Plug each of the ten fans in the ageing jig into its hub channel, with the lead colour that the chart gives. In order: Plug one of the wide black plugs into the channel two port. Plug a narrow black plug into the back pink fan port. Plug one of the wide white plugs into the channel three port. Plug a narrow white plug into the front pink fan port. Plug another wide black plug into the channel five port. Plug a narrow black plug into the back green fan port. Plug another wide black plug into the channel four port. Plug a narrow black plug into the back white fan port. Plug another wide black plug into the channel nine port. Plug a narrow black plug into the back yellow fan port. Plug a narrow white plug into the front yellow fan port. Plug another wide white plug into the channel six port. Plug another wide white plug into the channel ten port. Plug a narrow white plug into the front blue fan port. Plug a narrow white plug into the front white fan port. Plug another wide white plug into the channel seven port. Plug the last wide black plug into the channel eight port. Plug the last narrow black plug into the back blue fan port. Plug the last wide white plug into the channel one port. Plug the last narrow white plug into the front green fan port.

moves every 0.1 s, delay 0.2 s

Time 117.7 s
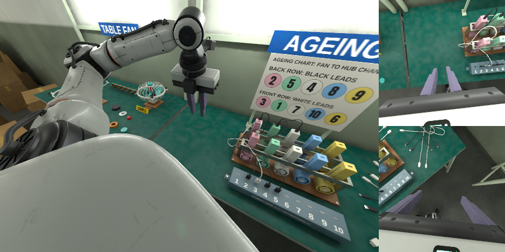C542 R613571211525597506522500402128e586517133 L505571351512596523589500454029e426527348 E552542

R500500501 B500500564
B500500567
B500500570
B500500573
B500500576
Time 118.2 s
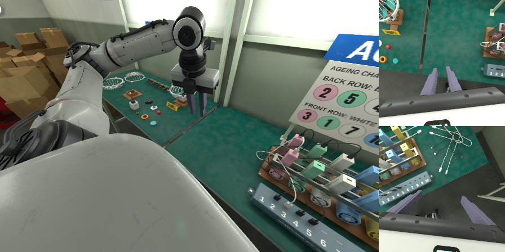C542 R613572211525597506522500402128e586516133 L504571351512596523589500454029e425527348 E552542

B500500578
B500500579
L499500500 B500500580
B500500582
B500500583
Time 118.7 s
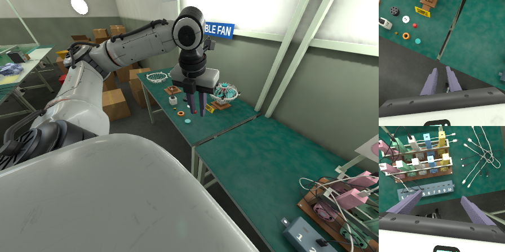C542 R613572211525597505522500402128e586516133 L504571351512596523589500454029e425527348 E552542

B500500584
B500500584
B500500584
B500500584
B500500583
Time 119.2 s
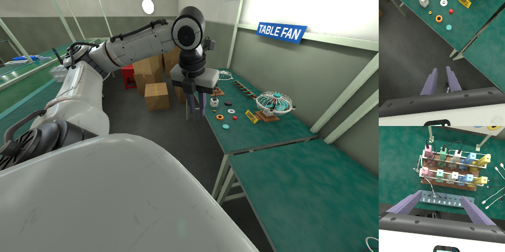C542 R613572211525597505522500402128e586516133 L504571351512596523589500454029e425527348 E552542

B500500582
B500500581
B500500579
B500500577
B500500575
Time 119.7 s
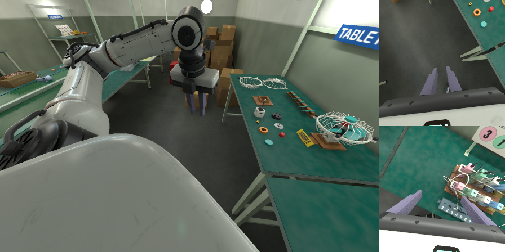C542 R613572211525597505522500402128e586516133 L504571351512596523589500454029e425527348 E552542

B500500573
B500500570
B500500567
L501500500 B500500564
B500500560
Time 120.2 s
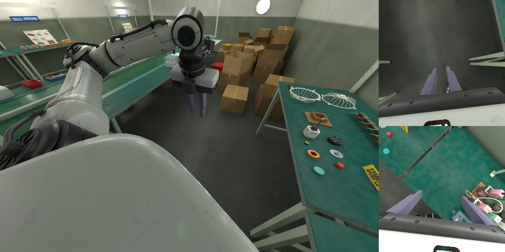C542 R613572211525597505522500402128e586516133 L504571351512596523589500454029e425527348 E552542

B500500556
B500500552
B500500548
R500500499 B500500544
B500500540
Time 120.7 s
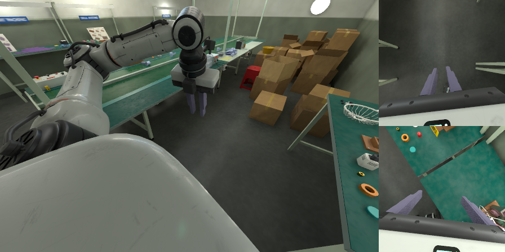C542 R613571211525597505522500402128e586516133 L504571351512596523589500454029e425527348 E552542

B500500535
B500500530
L501500500 B500500525
B500500520
B500500514
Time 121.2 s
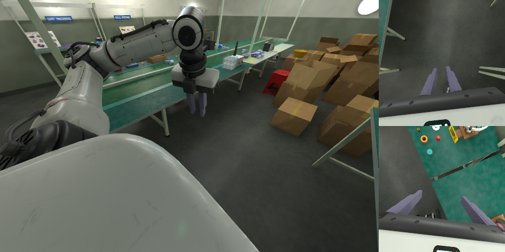C542 R613571210525597506522500402128e586517133 L504571351512596523589500454029e425527348 E552542

R500500499 B500500509
B500500505
B497500501
B490500500
L500500499 B480500500
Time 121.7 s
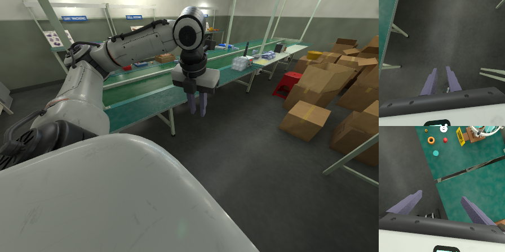C542 R613572210525597506522500402128e586517133 L505571351512596523589500454029e426527348 E552542

L499499499500500500500 B471500500
B463500500
B455500500
B448500500
B443500500
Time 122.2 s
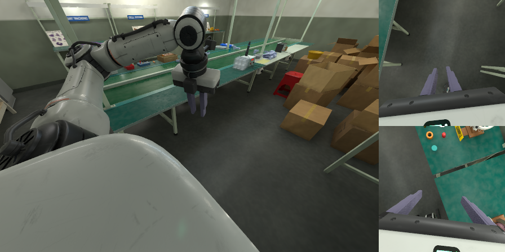C542 R613572210525597506522500402128e586517133 L505571351512597523589500454029e426527348 E552542

B439500500
B436500500
B434500501
B433500501
B433500500
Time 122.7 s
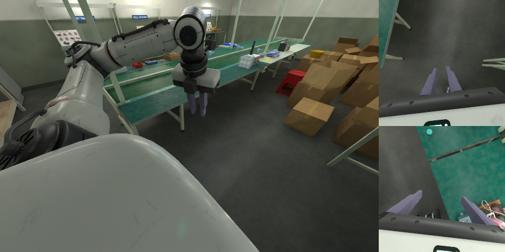C542 R613572210525597506522500402128e586517133 L505571351512597523589500454029e426527348 E552542

B435500500
B438500500
B442500500
B448500500
B454500500
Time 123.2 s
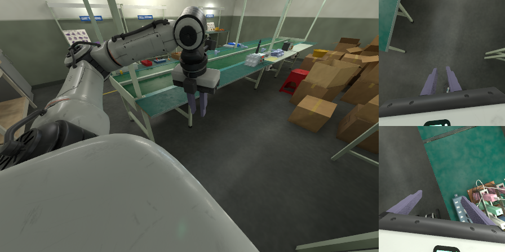C542 R613571210525597506522500402128e586517133 L505571351512597523589500454029e426527348 E552542

B462500500
B470500500
B478500500
B487500500
B496500499
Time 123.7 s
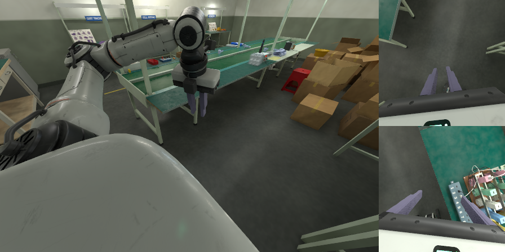C542 R613571210526596506522500402128e586517133 L505571351512596523589500454029e426527348 E552542

B500500493
B501500482
B500500470
R500500498 L500500499 B499500460
L501500499 B499500451
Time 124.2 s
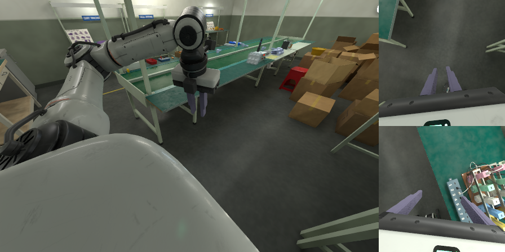C542 R613571210525597506522500402128e586517132 L505571351512597523589500454029e426527348 E552542

B500500443
L501500500 B500500436
R500500499 B500500430
B500500427
B500500425
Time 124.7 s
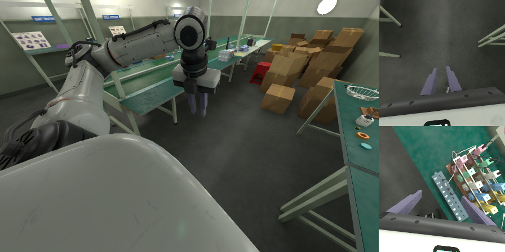C542 R613572210525597506522500402128e586517132 L505571351512597523589500454029e426527348 E552542

B500500424
B500500425
B500500428
B500500433
B500500439
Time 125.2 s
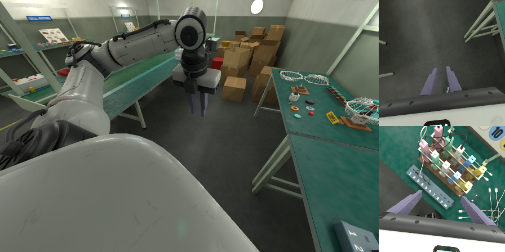C542 R613572210525597506522500402128e586518132 L505571351512597523589500454029e426527348 E552542

B500500447
B500500455
R500500501 B500500465
L499500500 B500500475
B500500487
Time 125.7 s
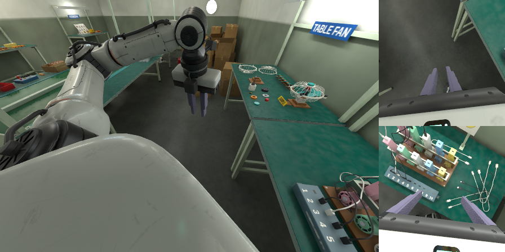C542 R613572210525597506522500402128e586518132 L505571351512597523589500454029e426527348 E552542

R499500501 L499500501
hold
R500500501
hold
L500500499
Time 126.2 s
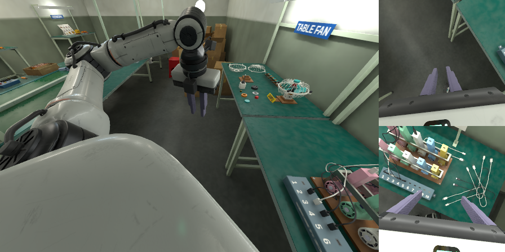C542 R613572210525597506522500402128e586517133 L505571351512597523589500454029e426527348 E552542

hold
hold
E499500
E489500
E469500
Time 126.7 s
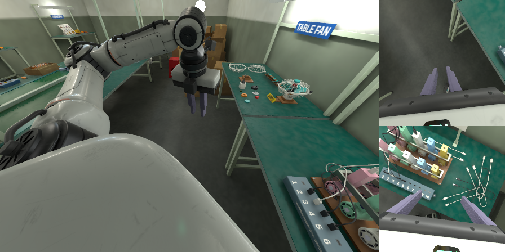C542 R613572210525597506522500402128e586517133 L505571351512597523589500454029e426527348 E552542

E443500
E415500
E388500
E366500
E349500
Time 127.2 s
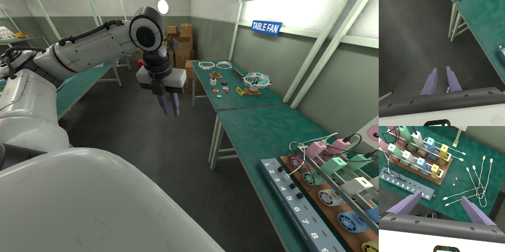C542 R614572242523597512547500412128e609517160 L473571349505597525598500479029e397527325 E537542

E338500
E333500
E335500
E343500
E357500
